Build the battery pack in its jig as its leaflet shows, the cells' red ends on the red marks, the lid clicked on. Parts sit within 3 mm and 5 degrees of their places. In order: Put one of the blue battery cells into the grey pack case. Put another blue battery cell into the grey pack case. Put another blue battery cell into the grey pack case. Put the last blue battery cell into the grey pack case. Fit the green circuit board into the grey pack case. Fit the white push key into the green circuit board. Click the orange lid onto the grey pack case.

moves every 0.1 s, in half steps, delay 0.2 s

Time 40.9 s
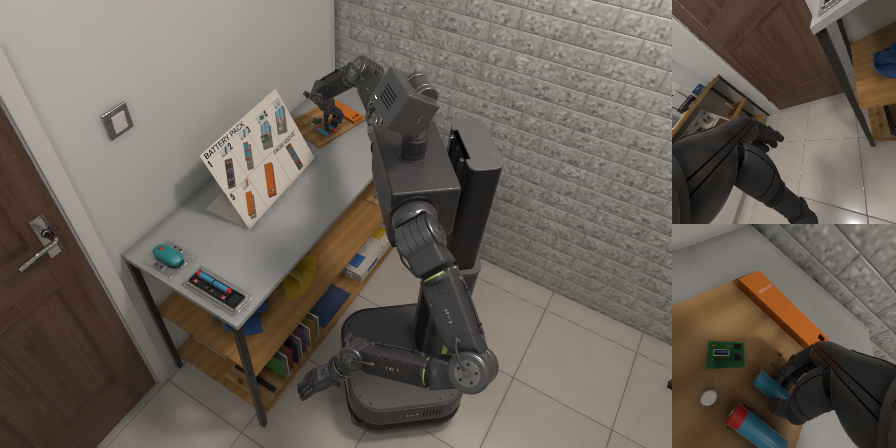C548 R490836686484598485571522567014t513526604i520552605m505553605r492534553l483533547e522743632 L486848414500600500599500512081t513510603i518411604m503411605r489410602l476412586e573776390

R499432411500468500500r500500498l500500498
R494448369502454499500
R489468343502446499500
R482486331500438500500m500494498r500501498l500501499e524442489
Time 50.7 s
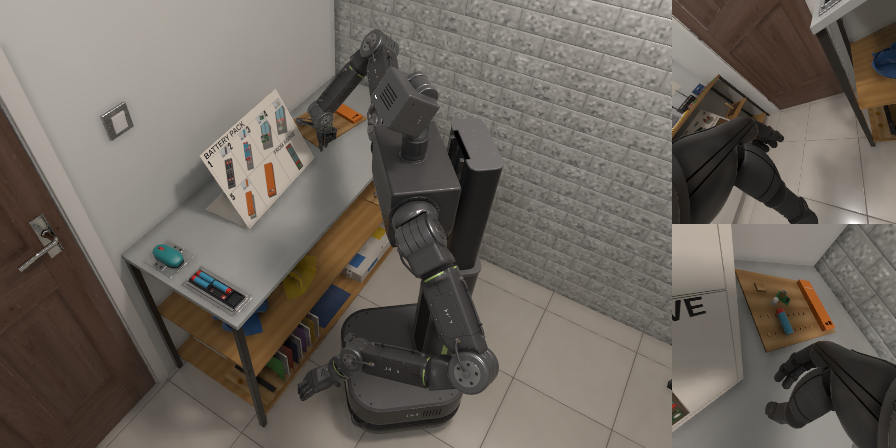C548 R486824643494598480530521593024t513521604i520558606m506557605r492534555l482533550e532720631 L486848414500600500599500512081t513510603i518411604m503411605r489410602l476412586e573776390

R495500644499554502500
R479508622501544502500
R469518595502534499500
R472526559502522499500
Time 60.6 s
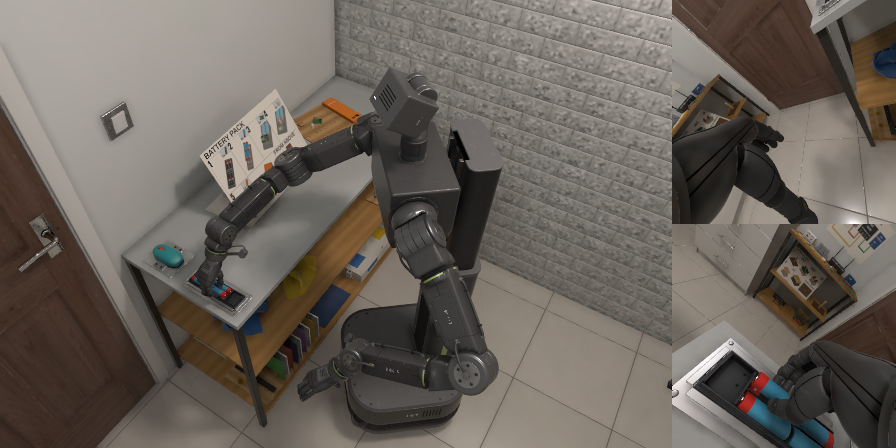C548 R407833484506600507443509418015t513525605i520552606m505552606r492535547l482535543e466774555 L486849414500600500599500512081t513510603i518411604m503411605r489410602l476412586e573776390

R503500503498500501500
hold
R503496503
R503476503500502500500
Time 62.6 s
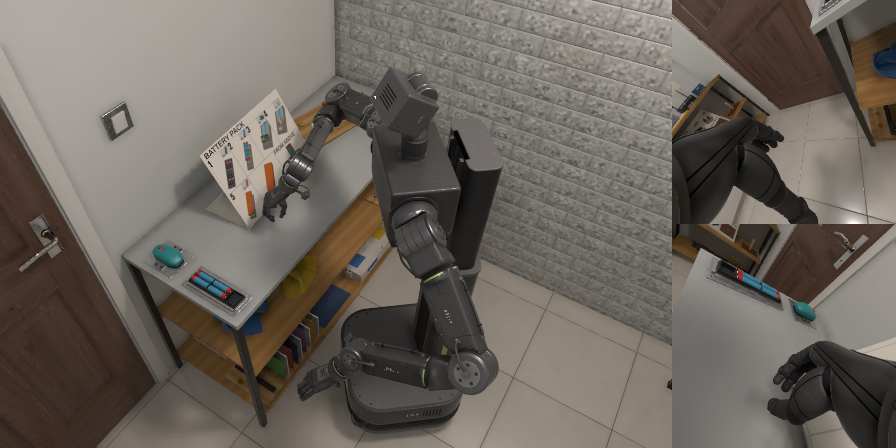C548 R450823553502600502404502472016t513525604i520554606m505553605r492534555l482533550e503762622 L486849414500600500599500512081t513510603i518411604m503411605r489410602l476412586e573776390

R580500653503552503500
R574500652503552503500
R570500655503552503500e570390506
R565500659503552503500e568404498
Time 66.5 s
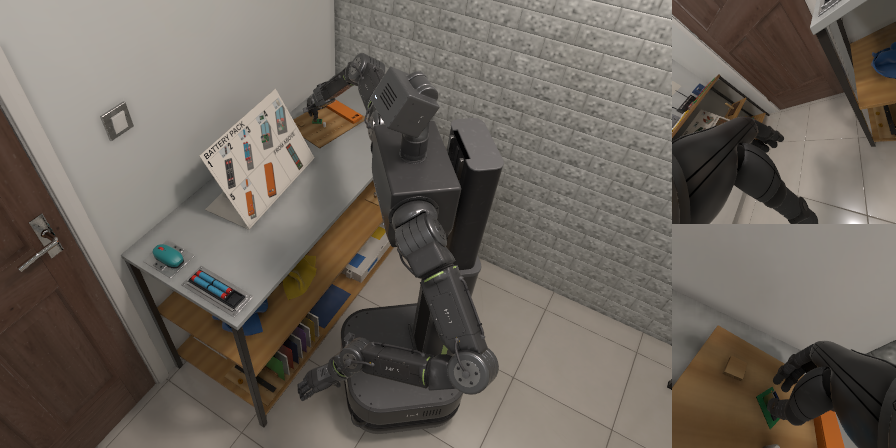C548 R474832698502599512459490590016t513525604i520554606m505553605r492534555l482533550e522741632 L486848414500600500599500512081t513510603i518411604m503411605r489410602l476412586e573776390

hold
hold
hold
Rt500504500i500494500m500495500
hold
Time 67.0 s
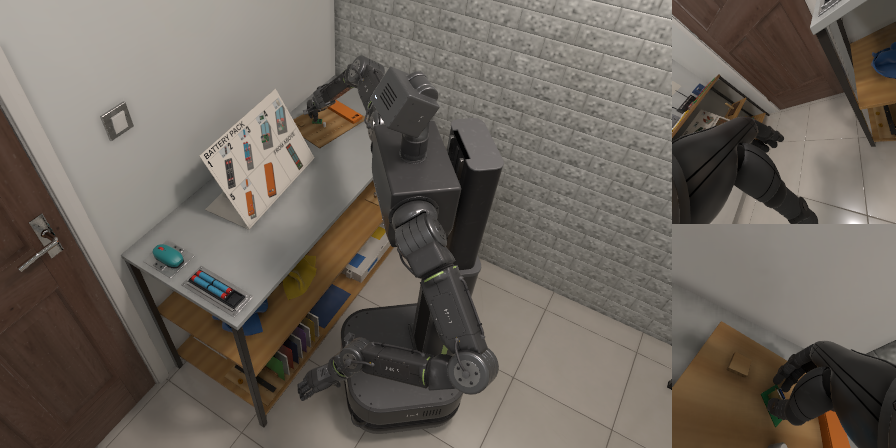C548 R474834698502599512459490590016t513525604i520554606m505553605r492534555l482533550e522743632 L486848414500600500599500512081t513510603i518411604m503411605r489410602l476412586e573776390

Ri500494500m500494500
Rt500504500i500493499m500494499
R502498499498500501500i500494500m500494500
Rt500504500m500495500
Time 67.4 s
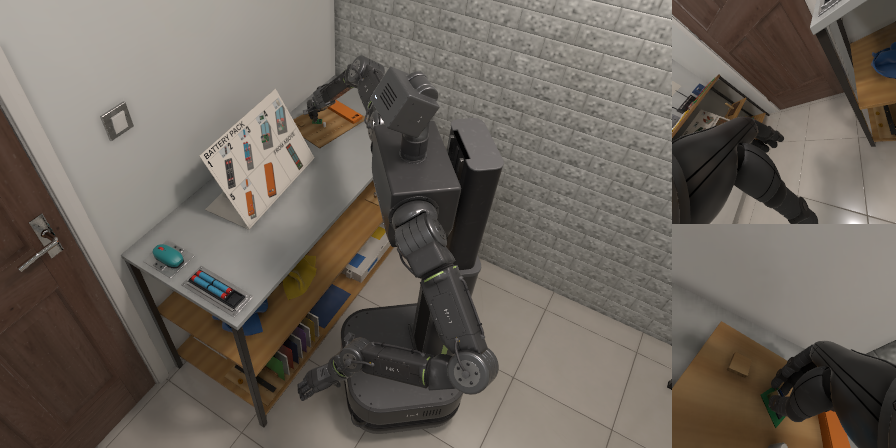C548 R474834698502599512459490590006t513529604i520547606m505548606r492534555l482533550e522743632 L486848414500600500599500512081t513510603i518411604m503411605r489410602l476412586e573776390

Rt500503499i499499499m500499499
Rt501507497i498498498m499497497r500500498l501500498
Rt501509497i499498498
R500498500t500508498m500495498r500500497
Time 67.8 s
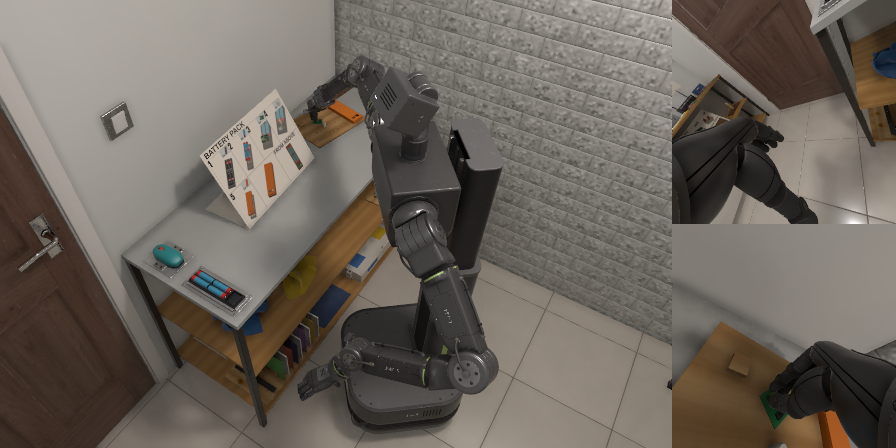C548 R474834698502599511459491591001t513530605i520542606m506545606r492534555l482533550e522743632 L486848414500600500599500512081t513510603i518411604m503411605r489410602l476412586e573776390

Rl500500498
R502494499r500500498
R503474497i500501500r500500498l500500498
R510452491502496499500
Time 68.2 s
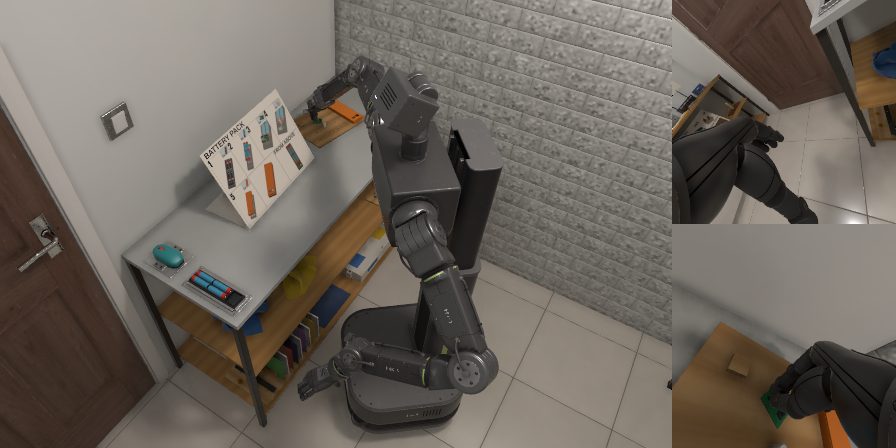C548 R474834698502599511459491591000t513531604i519540605m506545605r492534552l482533547e522743632 L486848414500600500599500512081t513510603i518411604m503411605r489410602l476412586e573776390

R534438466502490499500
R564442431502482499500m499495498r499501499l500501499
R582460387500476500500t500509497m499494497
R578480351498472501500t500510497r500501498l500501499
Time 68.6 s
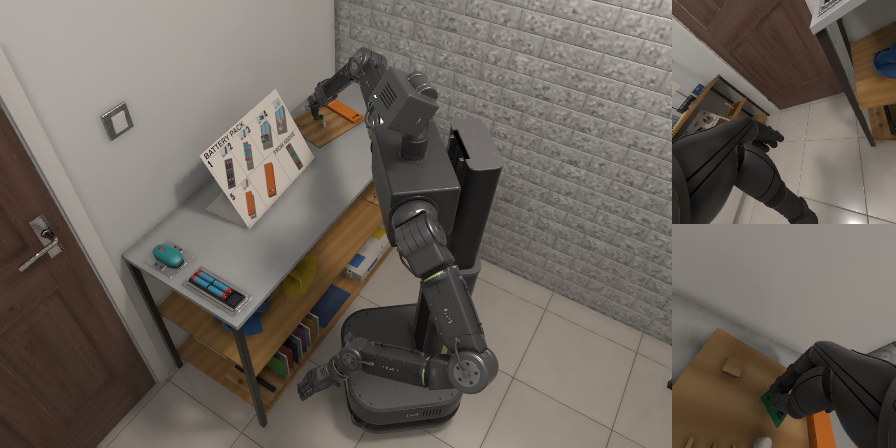C548 R477827695502599512456490589000t513531605i519540605m506545606r492534550l482533546e524735632 L486848414500600500599500512081t513510603i518411604m503411605r489410602l476412586e573776390

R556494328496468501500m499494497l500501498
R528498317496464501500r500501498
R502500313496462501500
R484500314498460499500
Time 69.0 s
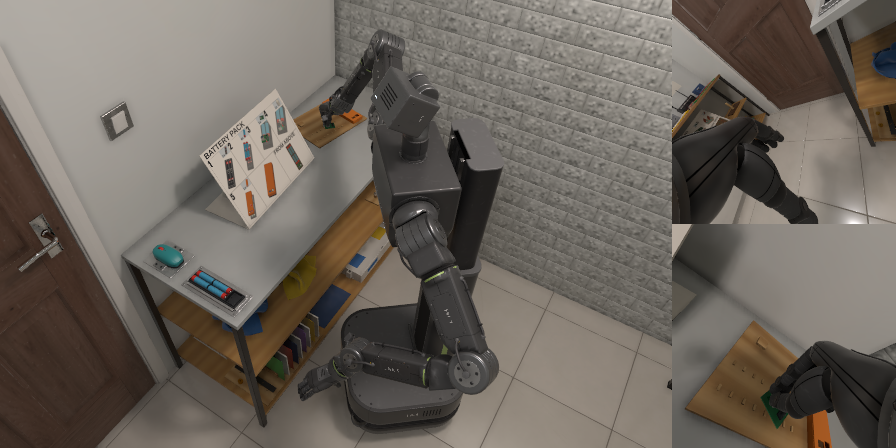C548 R488823671500599513442489580000t513531605i519540605m505545605r492535549l482535544e537720631 L486848414500600500599500512081t513510603i518411604m503411605r489410602l476412586e573776390

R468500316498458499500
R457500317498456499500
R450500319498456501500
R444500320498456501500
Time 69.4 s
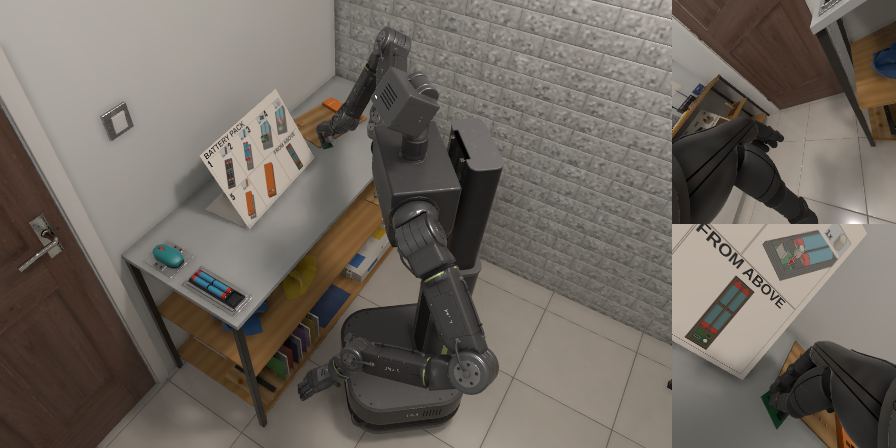C548 R485823640497599512425490565000t513531604i519541605m505545605r492535548l482535543e541717630 L486848414500600500599500512081t513510603i518411604m503411605r489410602l476412586e573776390

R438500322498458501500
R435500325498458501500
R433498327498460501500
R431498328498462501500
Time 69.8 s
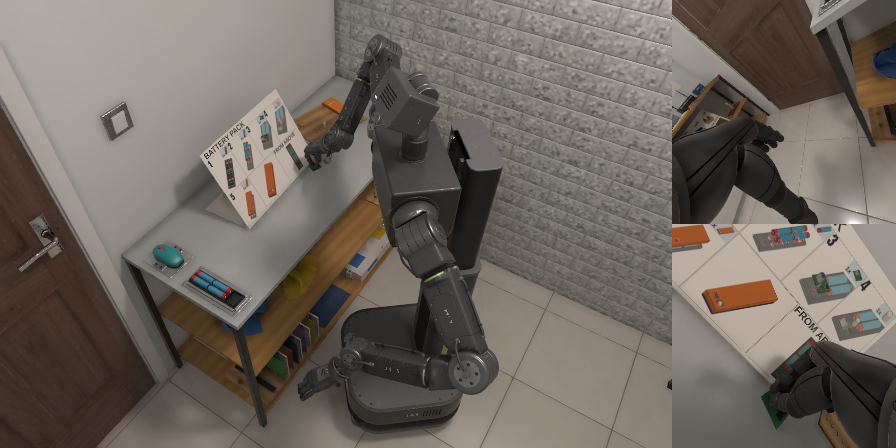C548 R475823610495599511411490544000t513531604i519541605m505545605r492535548l482535543e534725632 L486848414500600500599500512081t513510603i518411604m503411605r489410602l476412586e573776390

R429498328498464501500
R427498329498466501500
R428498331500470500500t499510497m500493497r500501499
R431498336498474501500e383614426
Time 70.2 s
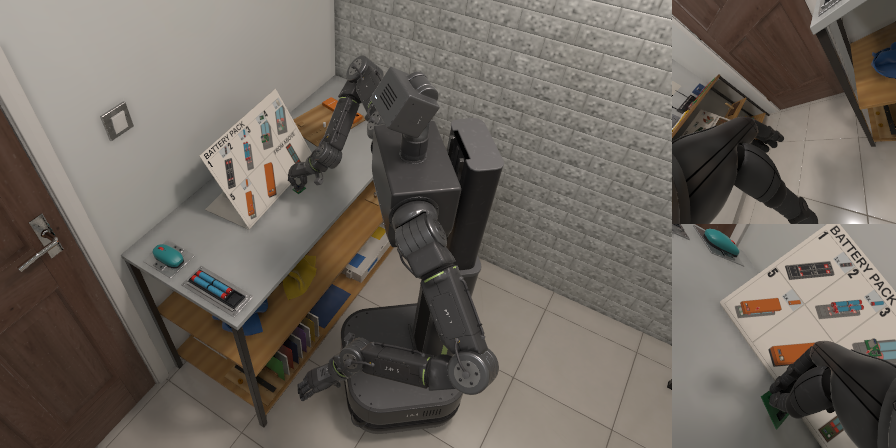C548 R462823581493599509403491523000t513531604i519541605m505545605r492535548l482535543e521743632 L486848414500600500599500512081t513510603i518411604m503411605r489410602l476412586e573776390

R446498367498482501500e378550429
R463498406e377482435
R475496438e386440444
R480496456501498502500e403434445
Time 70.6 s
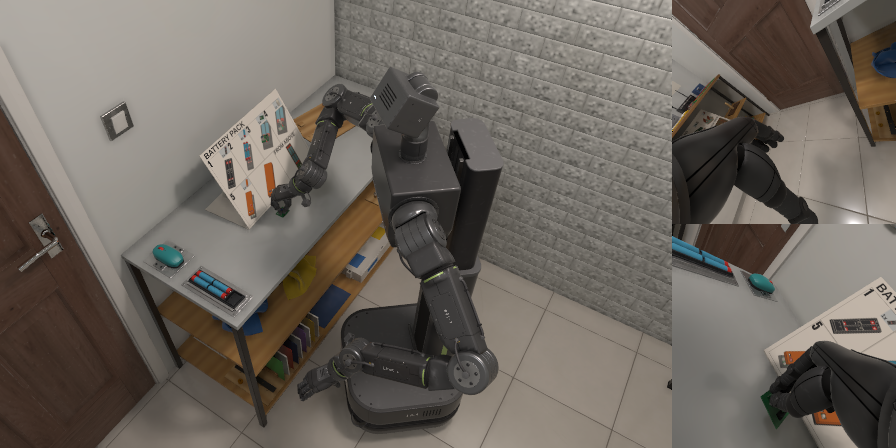C548 R451823554492599507401491510000t513531605i519541605m505545606r492536547l482535543e501763621 L485849414500600500599500512081t513510603i518411604m503411605r489410602l476412586e573776390

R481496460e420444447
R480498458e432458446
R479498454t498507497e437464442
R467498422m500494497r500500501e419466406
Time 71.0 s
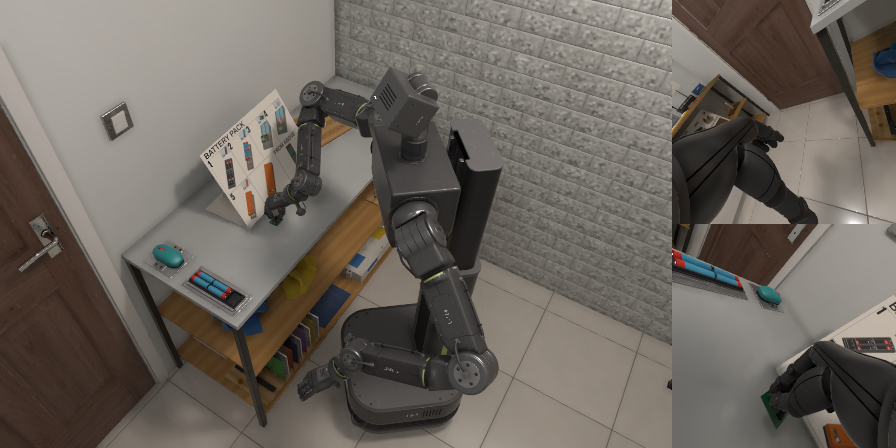C548 R447823546491599507401490508000t513531605i519541605m505545606r492536547l482535543e483753612 L486849414500600500599500512081t513510603i518411604m503411605r489410602l476412586e573776390

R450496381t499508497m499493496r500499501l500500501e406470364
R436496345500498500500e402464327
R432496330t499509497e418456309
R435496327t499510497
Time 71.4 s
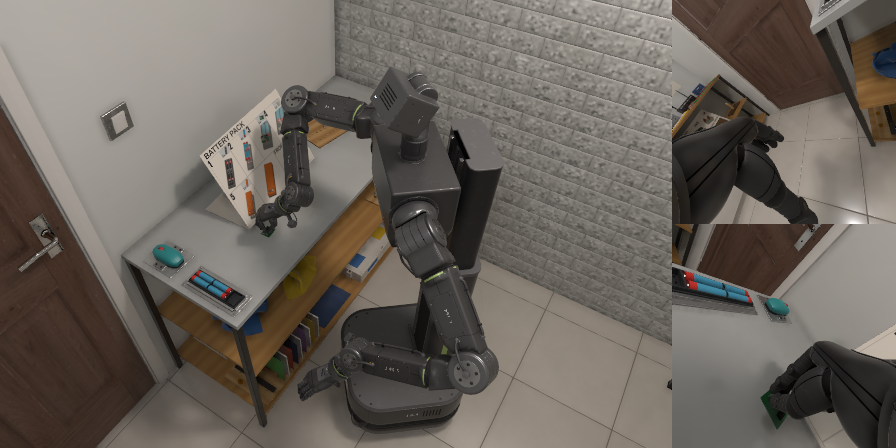C548 R440823532491599508401490508000t512531604i519541605m505544606r492536548l482535544e470747597 L486848414500600500599500512081t513510603i518411604m503411605r489410602l476412586e573776390

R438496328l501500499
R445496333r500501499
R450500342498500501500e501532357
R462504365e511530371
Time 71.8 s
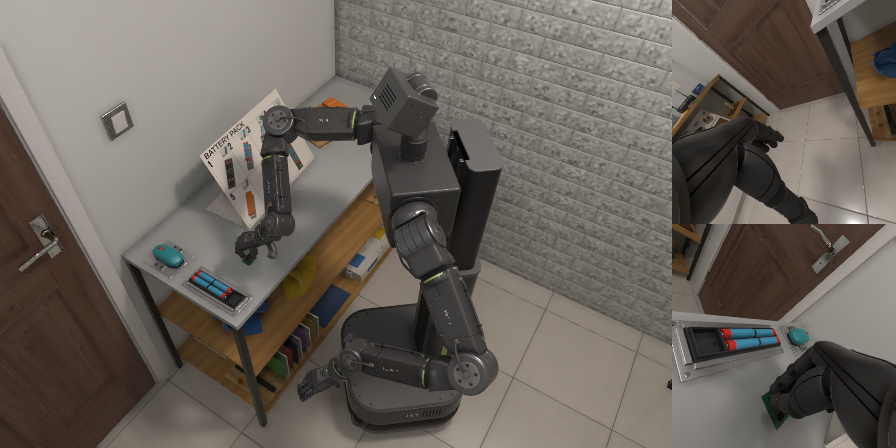C548 R428823502491599508401491508000t512531604i519541605m504544605r492535548l482535544e458744567 L486849414500600500599500512081t513510603i518411604m503411605r489410602l476412586e573776390

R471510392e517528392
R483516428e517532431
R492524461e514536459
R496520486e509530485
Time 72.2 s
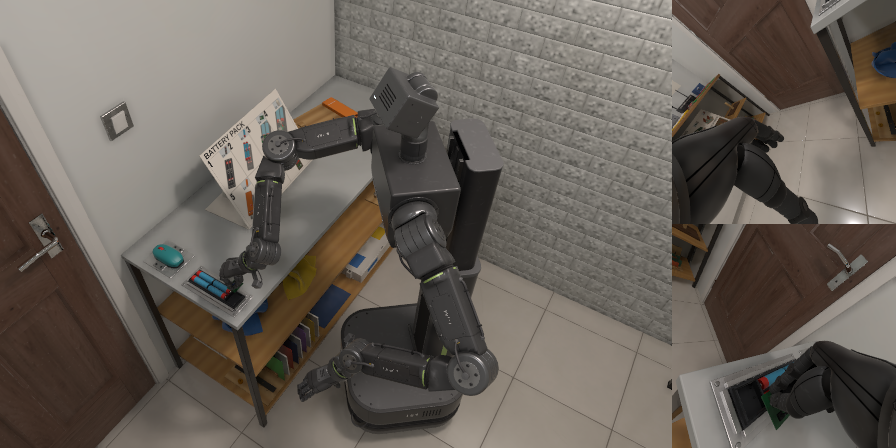C548 R421824480492599508401491508000t512532604i519541605m504545605r492536547l482535543e459748544 L486849414500600500599500512081t513510603i518411604m503411605r489410602l476412586e573776390

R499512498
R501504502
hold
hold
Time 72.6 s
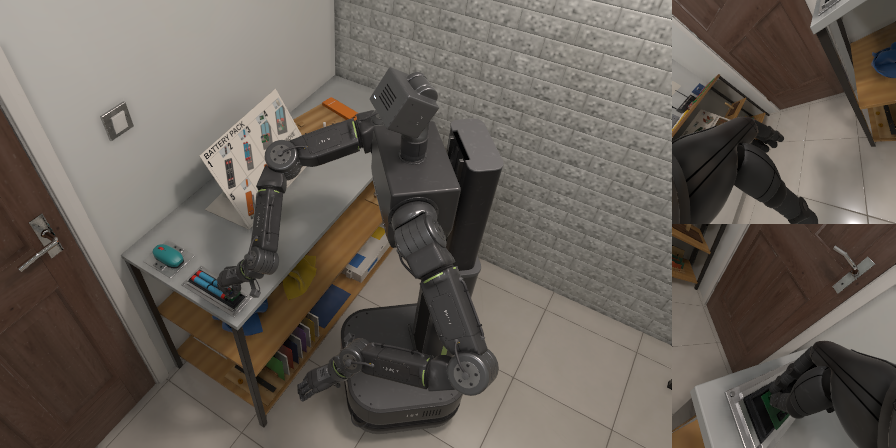C548 R420827476491599508401490508000t512532604i519541605m504545605r492536547l482535543e461753539 L486849414500600500599500512081t513510603i518411604m503411605r489410602l476412586e573776390

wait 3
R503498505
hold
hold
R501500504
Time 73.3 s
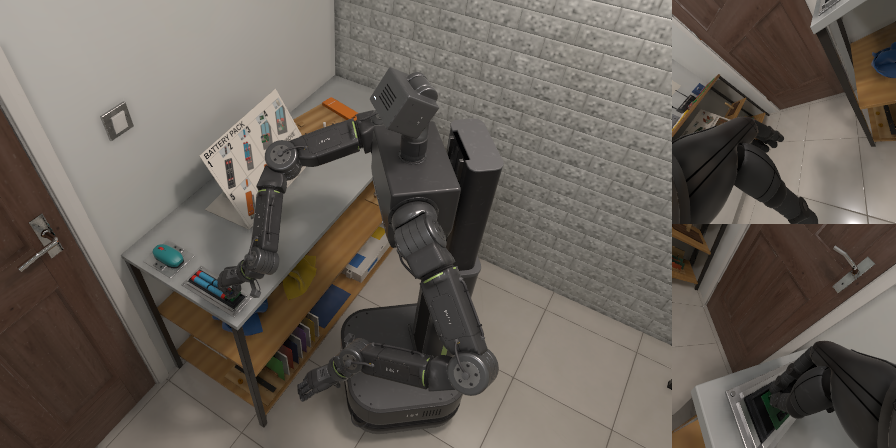C548 R420827476491599508401490508000t512532604i519541605m504545605r492536547l482535543e461753539 L486849414500600500599500512081t513510603i518411604m503411605r489410602l476412586e573776390

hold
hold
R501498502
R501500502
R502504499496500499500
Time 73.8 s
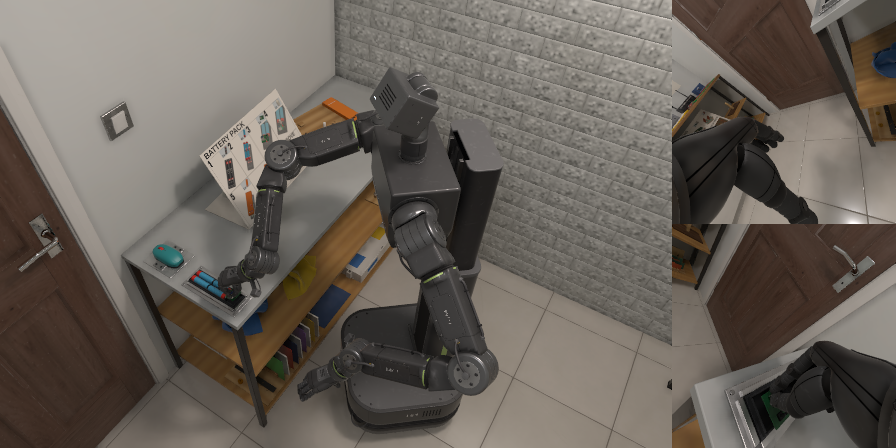C548 R420827477491599508401490508000t512532604i519541605m504545605r492536547l482535543e461753539 L486849414500600500599500512081t513510603i518411604m503411605r489410602l476412586e573776390

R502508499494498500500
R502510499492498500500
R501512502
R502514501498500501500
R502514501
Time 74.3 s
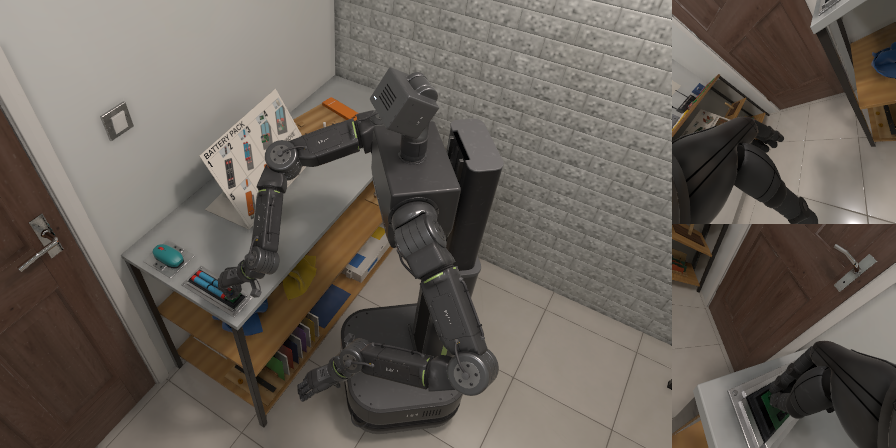C548 R420829476491599505401491507000t512532604i519541605m504545605r492536547l482535543e461754540 L486849414500600500599500512081t513510603i518411604m503411605r489410602l476412586e573776390

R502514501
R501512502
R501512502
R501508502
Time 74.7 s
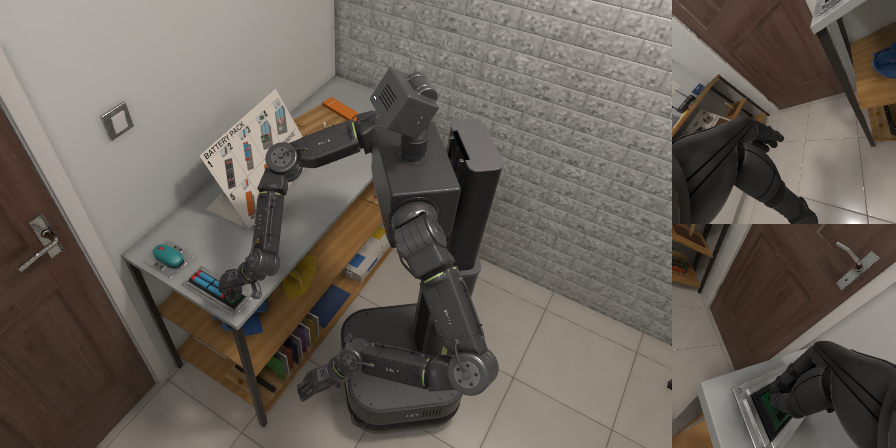C548 R420831476491600504401491508000t512532604i519541605m504545605r492536547l482535543e461756540 L486849414500600500599500512081t513510603i518411604m503411605r489410602l476412586e573776390

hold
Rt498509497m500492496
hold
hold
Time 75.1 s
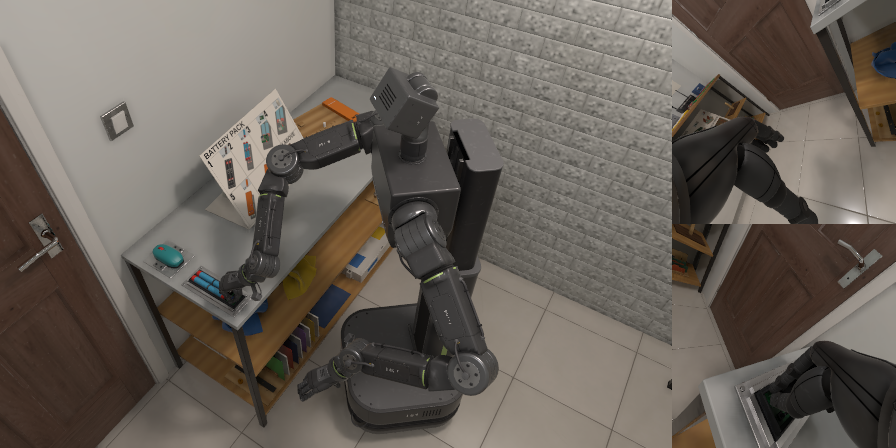C548 R420833476491600504401491507000t512532604i519541605m504545605r492536547l482535543e462757539 L486849414500600500599500512081t513510603i518411604m503411605r489410602l476412586e573776390

Rt499506498m500495498
Rt500501500m500499500
Rt500499500i500501500m500501500
Rt500498500i500502501m500501500
Ri500504501m500502499
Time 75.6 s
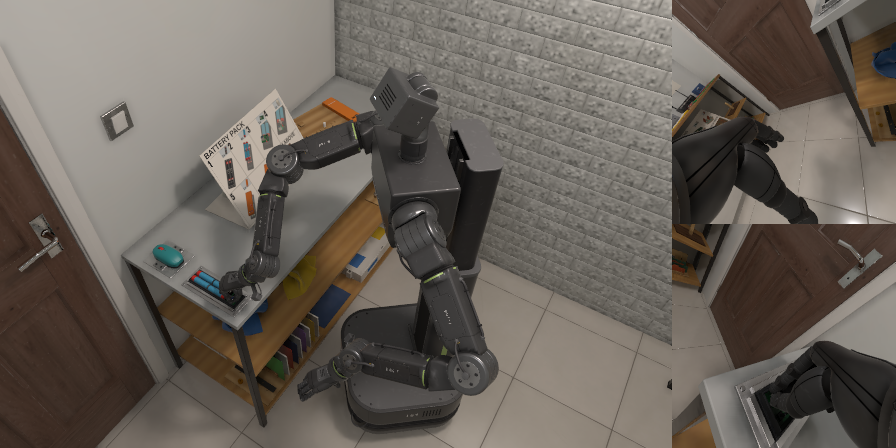C548 R420833476491600504401491507000t512531605i519541605m504545606r492536547l482535543e462757539 L486849414500600500599500512081t513510603i518411604m503411605r489410602l476412586e573776390

Rt500498500i500505501m500503500
Rt500493500i500511501m500507500r500499502l500499501
R502496501499500498500t500493500i501514500m501508500r500498503l500499503
R502476501500500500500t500496500r500498505l501498503
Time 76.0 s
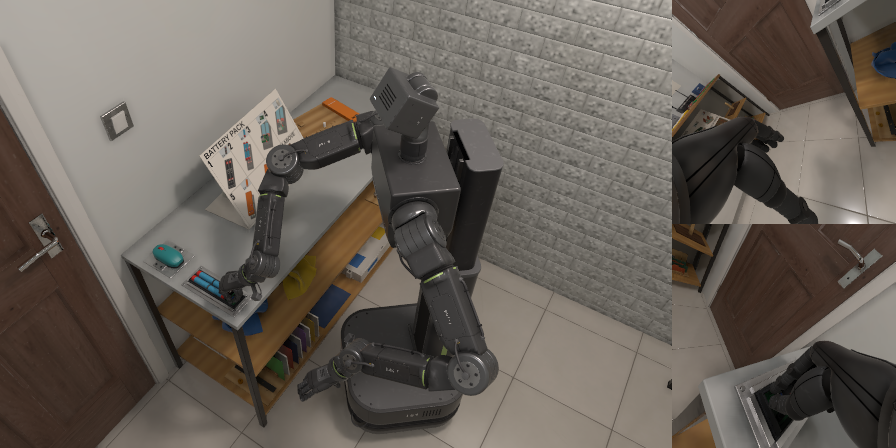C548 R420833476491600504401491508003t512529605i519542605m504547605r492536547l482535543e462757539 L486849414500600500599500512081t513510603i518411604m503411605r489410602l476412586e573776390

R505456509r500500504l500499504
R514446544501502502500r500500502e482456548
R529450585500504500500r500500502l500500503e478450589
R542466627500506500500e481450615
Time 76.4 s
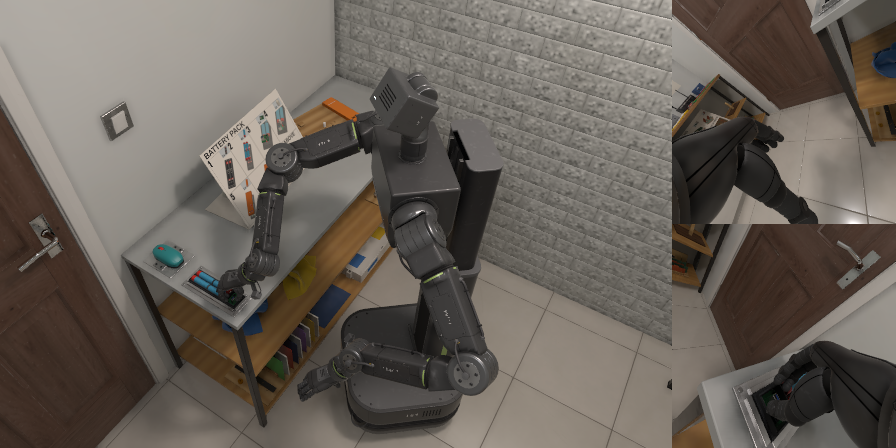C548 R420830476491600504401491508019t512523605i520555605m505555605r492534552l482533546e461756540 L486849414500600500599500512081t513510603i518411604m503411605r489410602l476412586e573776390

R552480648499508498500r500500502e487428615
R556492657499508498500l500500501e496426611
R561498660499510496500r500500502e507440612
R566500661501510496500e518464623
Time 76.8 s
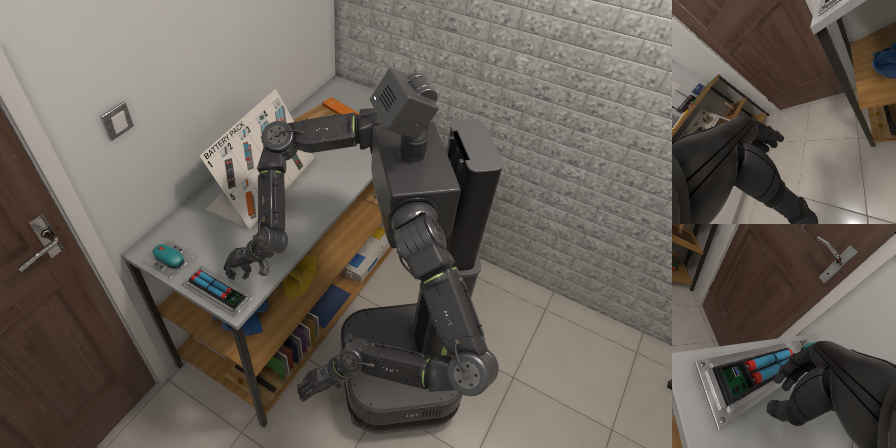C548 R426824493490599504401490510020t512523605i520556605m505555605r492534554l482533549e458747557 L486849414500600500599500512081t513510603i518411604m503411605r489410602l476412586e573776390

R566500661501512496500e532478626
R567502660501512496500e542482634
R569502658501512496500e558496640
R569502658499512496500e576498645
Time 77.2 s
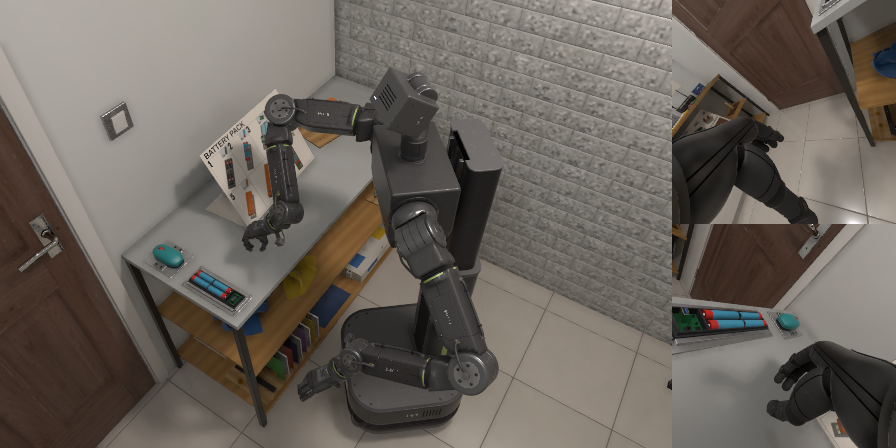C548 R436823520492600503402491515020t512523605i520556605m505555605r492534556l482533550e460738577 L486849414500600500599500512081t513510603i518411604m503411605r489410602l476412586e573776390

R571502657499512498500e599510656
R571502657499514496500e638530662
R572502655499514496500e678544662
R570500655499514498500e713544646
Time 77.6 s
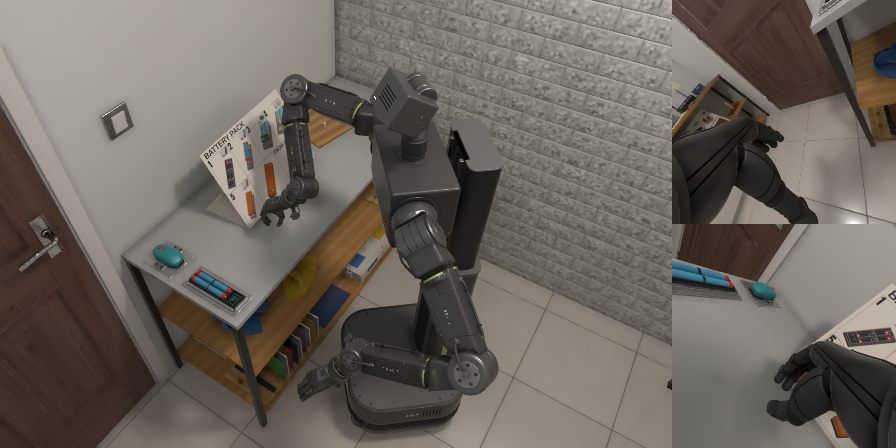C548 R448823546493600503403493522020t512523605i520556605m505555605r492534556l482533550e473738602 L486849414500600500599500512081t513510603i518411604m503411605r489410602l476412586e573776389

R571500657499512498500e730522617
R569500659502512499500e729500584
R567500660501512498500e714476549
R567498658501514498500
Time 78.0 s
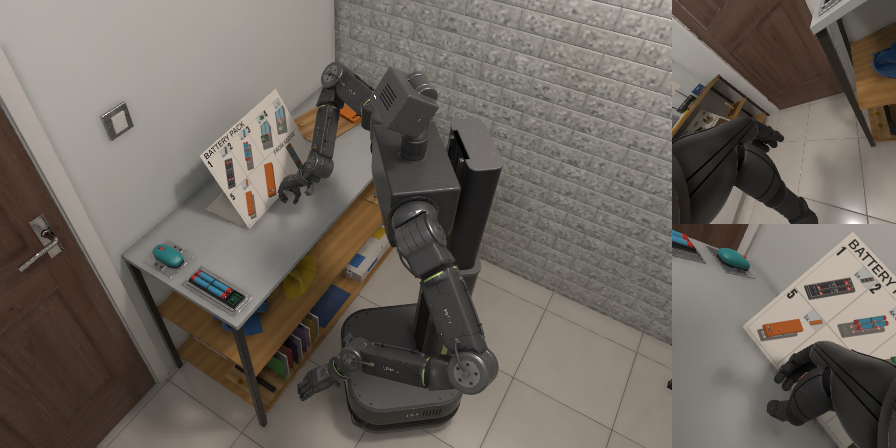C548 R460823572496600502405495530020t512523605i520556605m505555605r492534556l482533550e506744627 L486848414500600500599500512081t513510603i518411604m503411605r489410602l476412586e573776389

R567498658499514498500
R565498659500514500500
R563498659500512500500
R561498658499512498500
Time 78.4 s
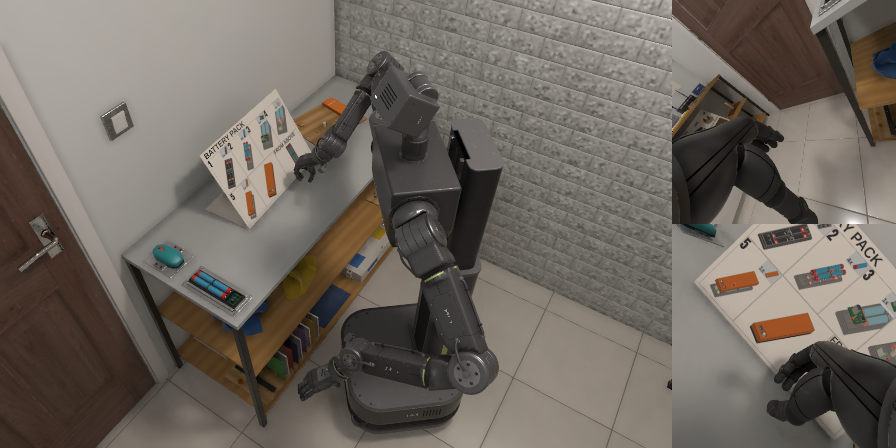C548 R471823599497600502407496537020t512523605i520556605m505555605r492534556l482533550e541739633 L486849414500600500599500512081t513510603i518411604m503411605r489410602l476412586e573776390

R559498658499512498500
R553500660499512498500
R549500661499512498500
R543498662499512498500
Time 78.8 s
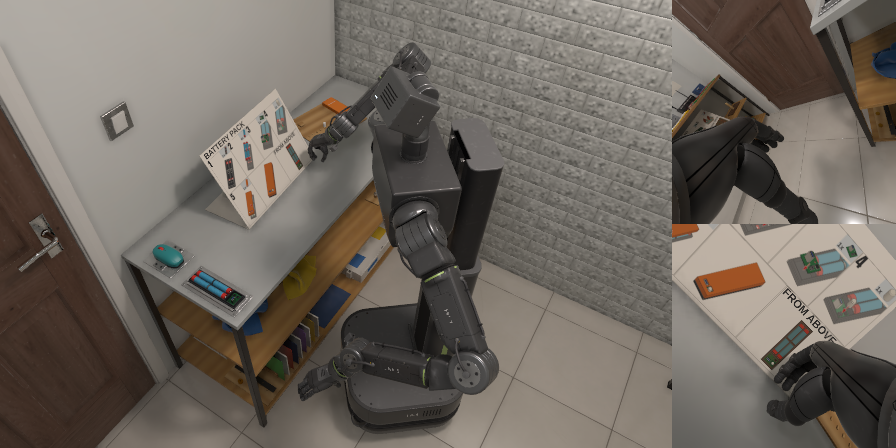C548 R482823626498600501410498543020t512523605i520556605m505555605r492534556l482533550e558730629 L486848414500600500599500512081t513510603i518411604m503411605r489410602l476412586e573776390

R535498662500510500500
R525498663500510500500
R512498662500510500500
R493500653499510498500
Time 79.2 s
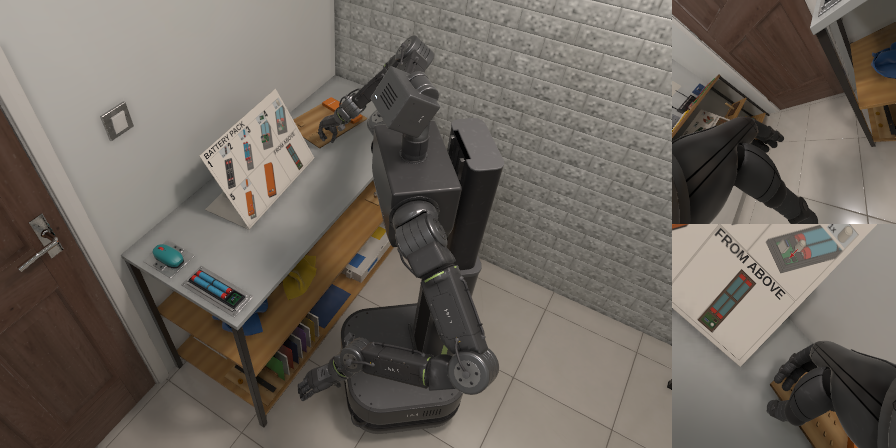C548 R490824653499600500413499549020t512523605i520556605m505555605r492534556l482533550e558724628 L486848414500600500599500512081t513510603i518411604m503411605r489410602l476412586e573776390

R477502639
R463510611502506499500
R460518581502506499500
R467526548
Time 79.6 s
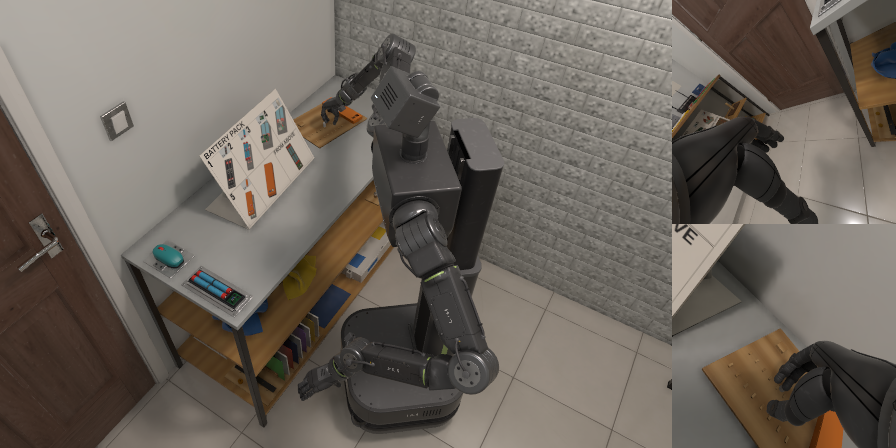C548 R491823680500600499415500553020t512523605i520556605m505555605r492534556l482533550e542725631 L486848414500600500599500512081t513510603i518411604m503411605r489410602l476412586e573776390

R481530522
hold
R498510499
hold
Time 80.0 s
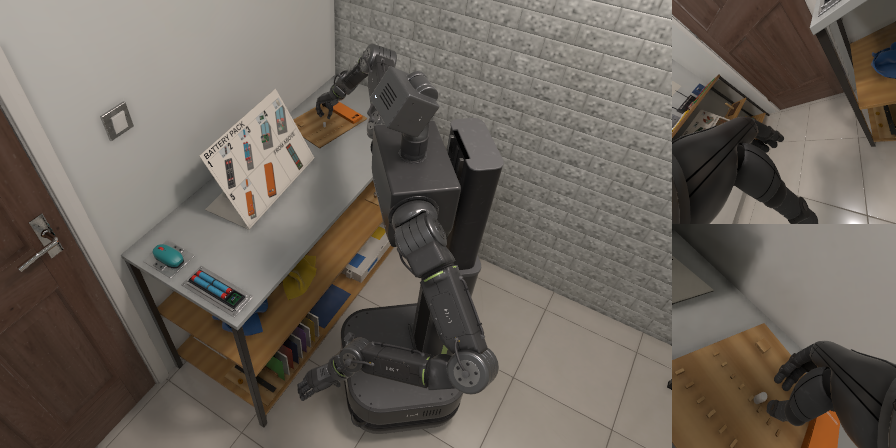C548 R485827692500600499416500555020t512523605i520556605m505555605r492534556l482533550e531733633 L486848414500600500599500512081t513510603i518411604m503411605r489410602l476412586e573776390

hold
hold
hold
hold
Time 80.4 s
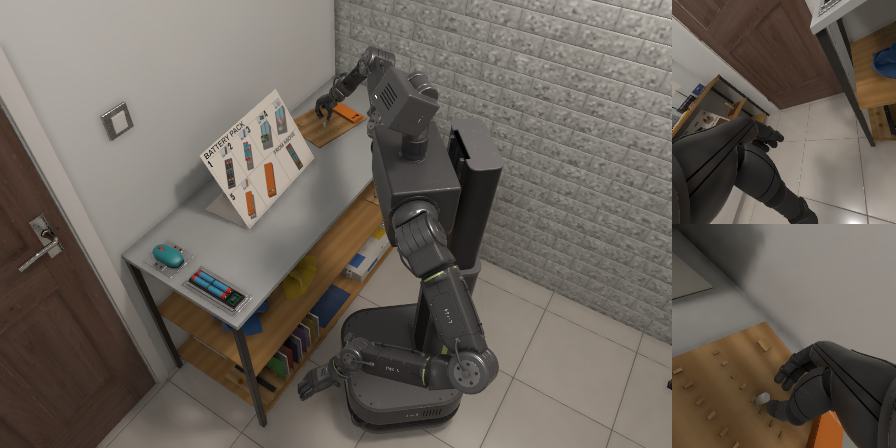C548 R485829692500600500417500555020t512523605i520556605m505555605r492534556l482533550e531734633 L486848414500600500599500512081t513510603i518411604m503411605r489410602l476412586e573776390

R501498498
R501498496
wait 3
R499516498
R499530496
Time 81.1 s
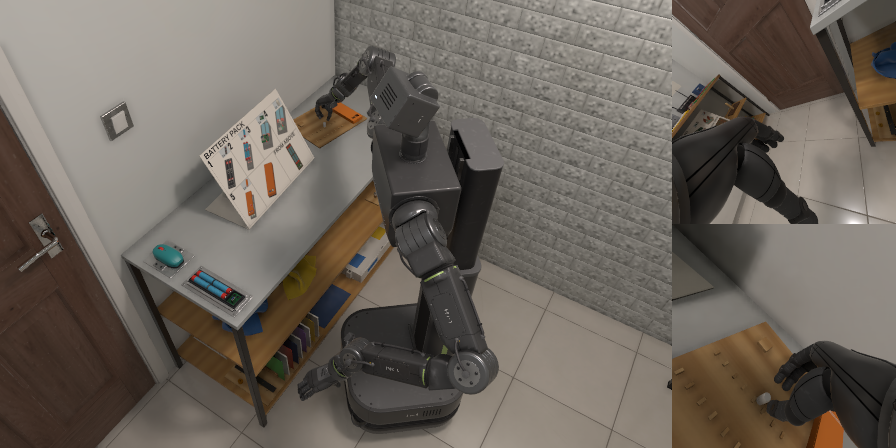C548 R485829691500600500417500555020t512523605i520556605m505555605r492534556l482533550e531734633 L486848414500600500599500512081t513510603i518411604m503411605r489410602l476412586e573776390

R499538496
R501532498
R502518499
hold
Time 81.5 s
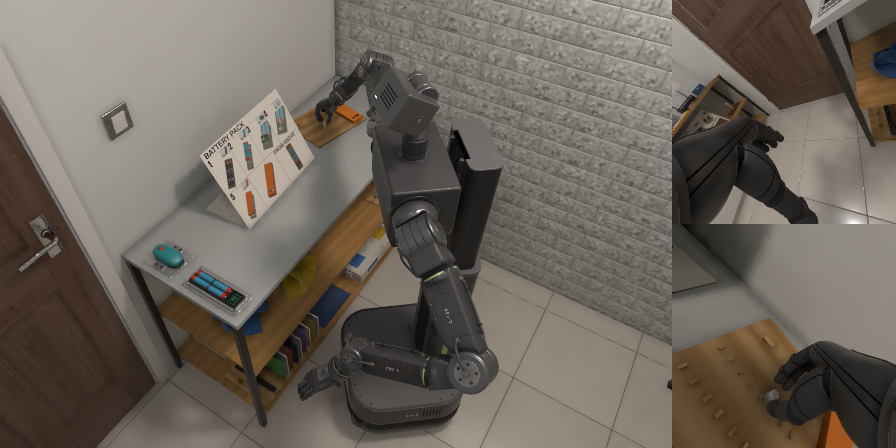C548 R485833691500600500417500555020t512523605i520556605m505555605r492534556l482533550e529737633 L486848414500600500599500512081t513510603i518411604m503411605r489410602l476412586e573776390

hold
hold
Rt501506500i500495500m500495500
hold
Rt500506500i500495500m500495500
